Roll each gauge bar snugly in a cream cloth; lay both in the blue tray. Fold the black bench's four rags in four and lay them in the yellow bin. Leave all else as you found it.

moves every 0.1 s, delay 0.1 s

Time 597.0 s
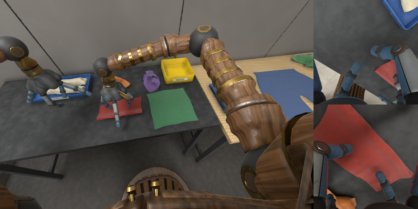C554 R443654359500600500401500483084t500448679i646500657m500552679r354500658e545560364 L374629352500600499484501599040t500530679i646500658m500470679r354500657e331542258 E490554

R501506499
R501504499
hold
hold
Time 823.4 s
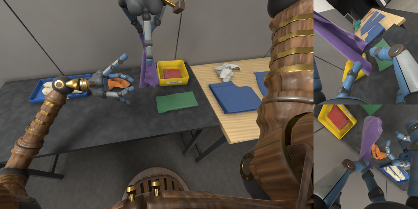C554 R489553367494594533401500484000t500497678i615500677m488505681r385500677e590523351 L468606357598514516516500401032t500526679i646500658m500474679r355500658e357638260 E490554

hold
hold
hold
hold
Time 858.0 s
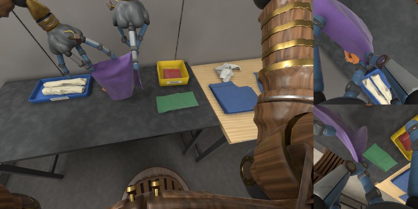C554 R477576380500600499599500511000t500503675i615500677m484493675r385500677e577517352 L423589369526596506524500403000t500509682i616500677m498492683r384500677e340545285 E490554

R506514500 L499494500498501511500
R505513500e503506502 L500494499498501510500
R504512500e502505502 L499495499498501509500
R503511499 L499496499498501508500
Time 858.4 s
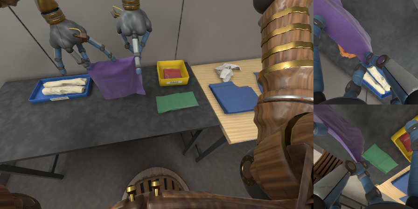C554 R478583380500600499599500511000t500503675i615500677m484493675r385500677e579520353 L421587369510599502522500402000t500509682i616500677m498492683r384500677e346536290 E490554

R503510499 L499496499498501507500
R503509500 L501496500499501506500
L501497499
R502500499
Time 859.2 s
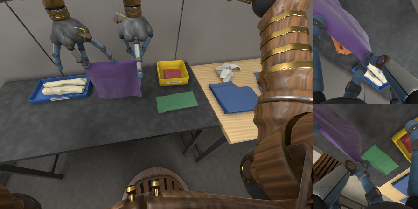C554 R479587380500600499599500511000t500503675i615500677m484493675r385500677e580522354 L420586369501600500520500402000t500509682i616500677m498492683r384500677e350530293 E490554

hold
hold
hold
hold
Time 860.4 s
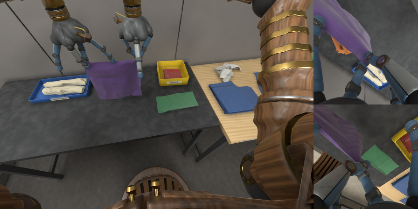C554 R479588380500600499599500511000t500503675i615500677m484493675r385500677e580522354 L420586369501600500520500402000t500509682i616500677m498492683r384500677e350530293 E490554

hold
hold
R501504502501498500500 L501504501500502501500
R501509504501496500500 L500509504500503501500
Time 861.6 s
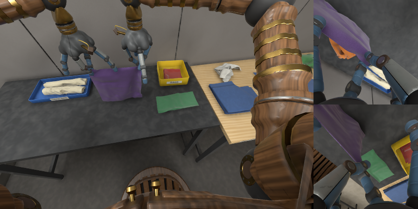C554 R479600381500600500596500529000t500503675i615500677m484493675r385500677e581529356 L420599370500600500509500400000t500509682i616500677m498492683r384500677e348537294 E490554

R504513481500494501500 L504513482500500500500e496503495
R505514479500495501500 L504514479500499500500e495505494
R505515480500495500500 L505515479500499500500e494508494
R504515481499495500500 L504515480500499500500e494511495
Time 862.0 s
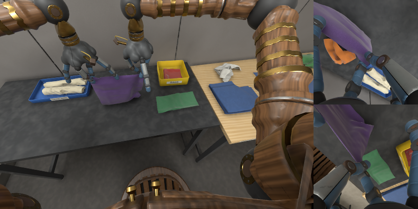C554 R480606374499600501593500536000t500503675i615500677m484493675r385500677e583531357 L421604363500600500509500400000t500509682i616500677m498492683r384500677e346538291 E490554

R504516480499496500500 L504515481e495510496
R504516480500497500500 L504516481
R504516479500497500500 L504516479
R505516479500497500500 L505515478
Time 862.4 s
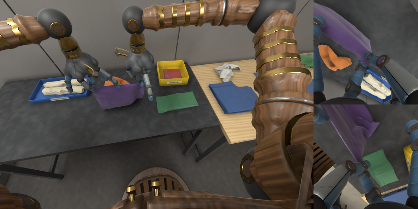C554 R481614366500600500591500542000t500503675i615500677m484493675r385500677e585534357 L423612355500600500510500401000t500509682i616500677m498492683r384500677e343542288 E490554

R505515479500497500500 L505515479
R505515479 L504516480
R504516479499498500500 L504516480
R504516480e501508502 L505515480
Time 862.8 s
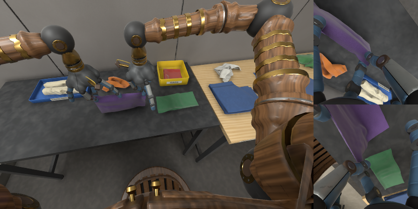C554 R483622356500600500589500545000t500503675i615500677m484493675r385500677e586539358 L424620345500600501510500401000t500509682i616500677m498492683r384500677e340546284 E490554

R504515480500498501500e501506501 L505514480
R504514481e500507501 L504514480
R504514482500499500500e499508502 L504514481
R504514482e498508502 L504514482
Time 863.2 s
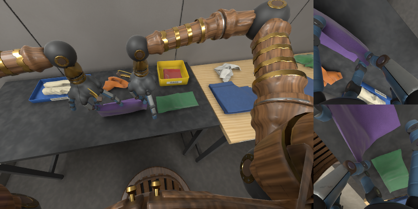C554 R484628349500600500588500547000t500503675i615500677m484493675r385500677e586540358 L426626337500600500510500401000t500509682i616500677m498492683r384500677e338548282 E490554

R504513482500499500500e499508502 L504513483
R504512483e499508502 L504512484
R504511485499499500500e499507502 L504511485
R504511486 L504511485
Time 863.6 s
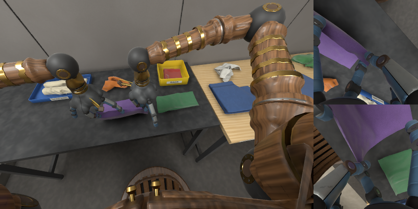C554 R485633341500600500588500548000t500503675i615500677m484493675r385500677e586542359 L427632330500600500510500401000t500509682i616500677m498492683r384500677e337551280 E490554

R503510487 L503510486
R503509487 L503509488
R503508488500499500500 L503507489
R503507490 L503506490
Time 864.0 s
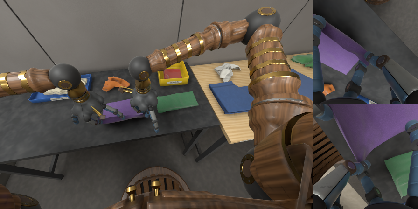C554 R486638336500600500587500549000t500503675i615500677m484493675r385500677e585545360 L428637325500600500510500400000t500509682i616500677m498492683r384500677e336554278 E490554

R502504494 L502503494
hold
L501499499
hold
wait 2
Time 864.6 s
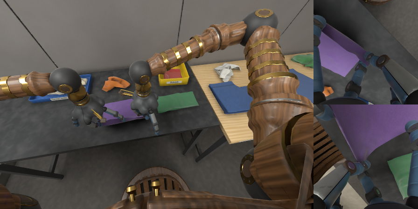C554 R486640334500600500587500549000t500503675i615500677m484493675r385500677e584546360 L428638323500600500510500400000t500509682i616500677m498492683r384500677e335555278 E490554

R500496503 L500496502499500500500
R498492508 L498492506498500500500
R497490511 L497490509497500500500
R497490512e501494499 L498489510497500500500
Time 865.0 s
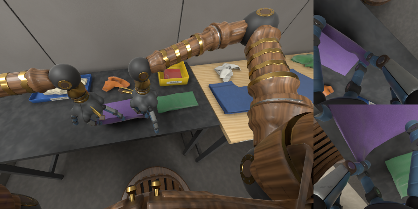C554 R485637337500600500587500549000t500503675i615500677m484493675r385500677e584545360 L427636325501600497510497401000t500509682i616500677m498492683r384500677e336554278 E490554

R497491513 L498489511497500500500
R496491514 L497491512496499499500
R496492515 L496492514496499499500
R496494517 L496493515496500500500
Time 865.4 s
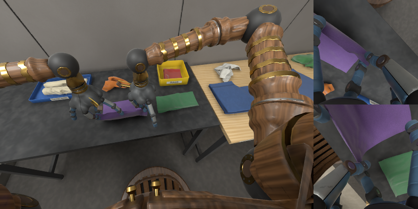C554 R483634343500600499587500549000t500503675i615500677m484493675r385500677e584544360 L426632330502600492511492401000t500509682i616500677m498492683r384500677e337552280 E490554

R496496518 L496495516495499500500
R495498519501500501500 L496498517495499499500
R495501519e496502501 L496501519494500499500
R495504519e495504502 L495504520494500500500
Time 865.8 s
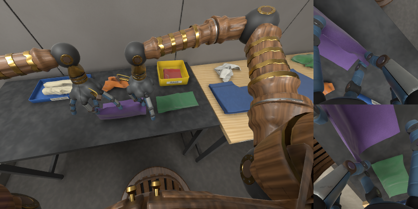C554 R481633351500600500587500549000t500503675i615500677m484493675r385500677e584544360 L423631337503599484511484402000t500509682i616500677m498492683r384500677e339552284 E490554

R496508521500501500500e495508503 L495508521494499500500
R496511521500502500500e495510503 L495511522493499499500
R496512520e493512503 L496512521493500499500
R496513519501501500500e494511503 L496513521493500499500
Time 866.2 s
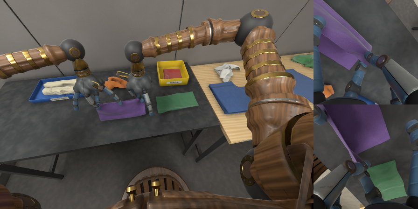C554 R478638362500600499588500548000t500503675i615500677m484493675r385500677e581548361 L421636348505596472511472405000t500509682i616500677m498491683r384500677e344557294 E490554

R497513518501502501500e494509502 L496512519494499500500
R497513517e496510502 L496513518494499500500
R497512515501501500500 L497513516495499500500
R497512514501501500500 L497512516495499500500
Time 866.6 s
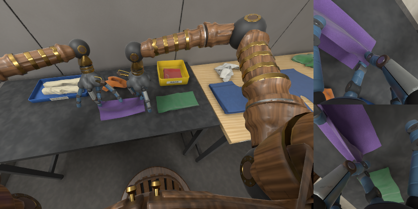C554 R477643369500600499589500546000t500503675i615500677m484493675r385500677e579550362 L419641355507593463512463408000t500509682i616500677m498491683r384500677e348561300 E490554

R497512513 L497513514496499500500
R497513513501501501500 L498513513496499500500
R498513511 L497513512496500500500
R499512510500501500500 L498512511497500500500
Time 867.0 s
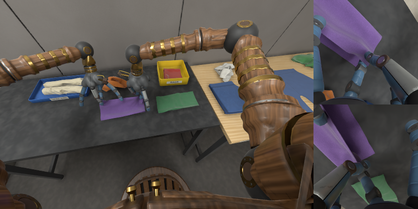C554 R475649375500600500590500544000t500503675i615500677m484493675r385500677e577555363 L417647362508590456513456411000t500509682i616500677m498491683r384500677e353566306 E490554

R499511509 L499512509498499501500
R498510507 L499511508498499501500
R499509506 L499509507497500500500
R500507504501501500500e495504501 L499508505498500500500
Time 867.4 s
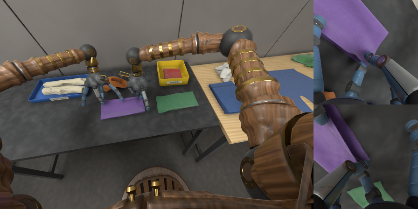C554 R474654379500600499590500544000t500503675i615500677m484493675r385500677e574559363 L416652366508587452514451414000t500509682i616500677m498491683r384500677e357570311 E490554

R500504502e496503501 L500505503
Re498502500
hold
R501499499
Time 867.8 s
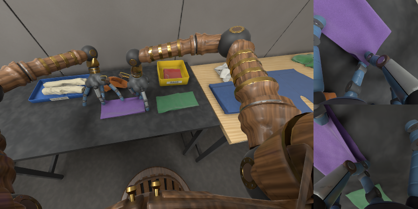C554 R473655380500600500590500543000t500503675i615500677m484493675r385500677e573559363 L416653367508587451514450414000t500509682i616500677m498491683r384500677e359570313 E490554

hold
hold
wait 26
R500499500t500503498i503500499m510491495r497500498 L501498499t500486491i502500499m502522488r497500499
Rt500490502i515500492m510504501r485500492 Lt500498495i513500493m502507494r486500492
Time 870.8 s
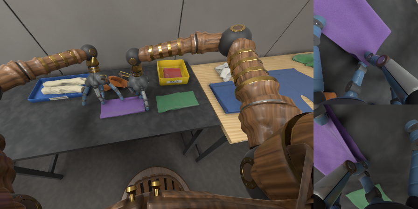C554 R473655380500600500590500543000t500503675i615500677m484493675r385500677e573559363 L416653367508587451514450414000t500508682i616500677m498491683r384500677e359571312 E490554

R501498500t500474506i521500487m512525505r478500488 L501498500t500512499i519500489m502490497r480500488
R501498500t500475504i523500484m512532506r481500489 L501498500t500516500i523500486m502486497r475500483
R501498501t500473505i518500487m517535508r484500488 L501498500t500517499i519500487m502477499r482500487
Rm513525503r493500494 L501498500t500508499m501488499
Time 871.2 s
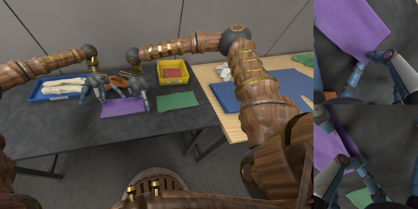C554 R473654381500600500590500543004t500483679i635500666m490506675r364500666e573558363 L416652368508587451514450414012t500518680i635500666m499487679r364500666e359571313 E490554

R501498500t500497500m505509501r491500492 L501498500t500502499
R501498500t500502500m500502501r495500496 L501497500t500499500m500501499
R501498500m498497501r495500496 Li501500499m500501500r499500499
R501498500r497500497 L501498500
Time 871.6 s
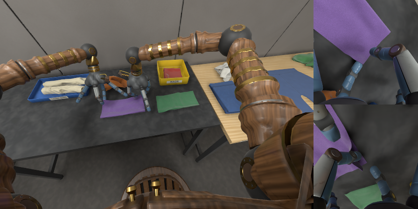C554 R473654381500600500590500543034t500473679i646500657m501527679r357500660e573558363 L416652368508587451514450414032t500526679i645500658m500474679r355500658e359570313 E490554

R500498501t500501500
Rr498500498 L500498500
Rr496500497
hold
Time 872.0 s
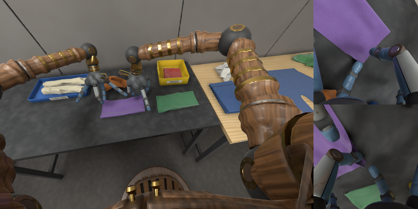C554 R473654382500600500590500543030t500475679i646500657m500525679r357500660e573558363 L416651368508587451514450414031t500525679i645500659m500475679r354500657e359570313 E490554

Rr498500498 Li502500498
hold
R501499500t500498500m500502500
R501499502t500492500m500508500 L501498501
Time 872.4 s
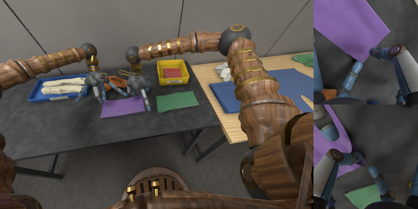C554 R473654382500600500590500543030t500475679i646500657m500525679r354500657e573558363 L416651368508587451514450414031t500525679i644500659m500475679r354500657e359570313 E490554

R501498504t500487500m500513500 L500498503501500500500
R500498505t500488500m500513500e496500501 L500497504502500501500
R500497505e495498501 L499496504502500501500
R500496505 L499495505503500500500
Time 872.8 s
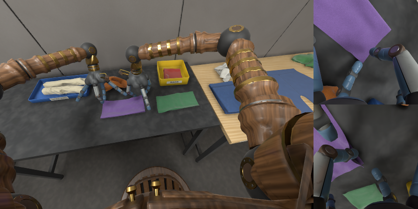C554 R473655384500600500590500543055t500462679i646500658m500537679r354500657e573560363 L415652370508588452514452414031t500525679i644500659m500475679r354500657e360571313 E490554

R500495506 L499495505503500500500
R499492506 L498491506504500501500
R500491504 L497489506505500501500
R500487504 L495484505506500501500
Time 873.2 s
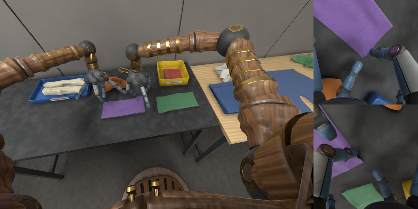C554 R472653387500600500590500543059t500461679i646500658m500540679r354500657e572559363 L414650373507590457515456411031t500525679i644500659m500475679r354500657e359569313 E490554

R500482504500501501500 L494480504508500501500
R500478503500502501500 L491476504509500502500
R501477502500502500500e498488499 L490472503509500502500
R500478501500502500500 L489471501509499502500
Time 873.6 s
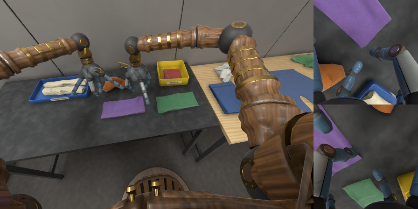C554 R472645389499600500591501541059t500461679i646500658m500540679r354500657e572556363 L410641376505595468515468407031t500525679i644500659m500475679r354500657e355562309 E490554

R499479499500503500500 L487472500509498502500
R498481494500503500500 L484473499509497502500
R496482490500503500500 L482473498508496502500
R493483486500503500500 L480472496507495502500
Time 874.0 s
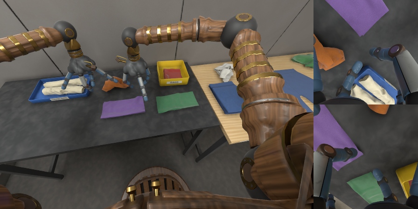C554 R470634387499600500593501537059t500461679i646500658m500540679r354500657e572549363 L402627377503599483520483404031t500525679i644500659m500475679r354500657e348551298 E490554

R491484483500502500500e490490500 L478472495506495501500
R490485480500502500500 L477474495506495501500
R490486480500503500500 L478475495506495502500
R491488480 L479477494505496502500
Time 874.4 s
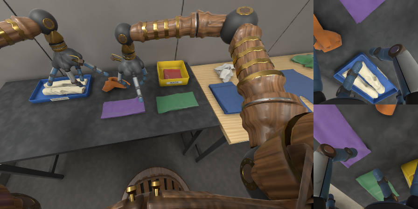C554 R466629380499600500594500534059t500461679i646500658m500540679r354500657e570545363 L393618376502600492527492404031t500525679i644500659m500475679r354500657e343547290 E490554

R492489481499502500500 L480478494504496501500
R492490482499502500500 L482481494504497501500
R493492484500501500500 L485484494503498501500
R497495490500501500500 L492490496502498501500
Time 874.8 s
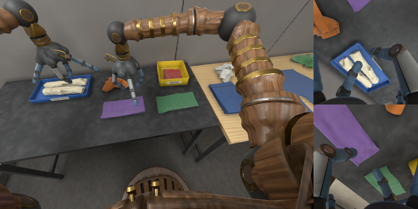C554 R462625373499600500595501531059t500461679i646500658m500540679r354500657e566543362 L384609374501600499532499405031t500525679i644500659m500475679r354500657e339542281 E490554

hold
L502499500
hold
R500500499t500497500m500502500 L501499499
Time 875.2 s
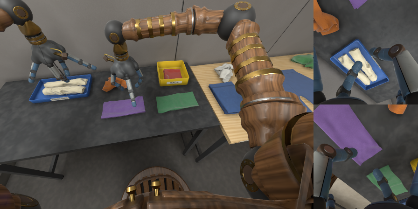C554 R462624371500600500595500530059t500461679i646500658m500540679r354500657e566542362 L383608373500600500534500406031t500525679i644500659m500475679r354500657e338540278 E490554

R498502496t500492500m500508500e495499500
R495506494500501500500t500488500m500512500e491502501
R492510493500503500500
R490514492500503500500
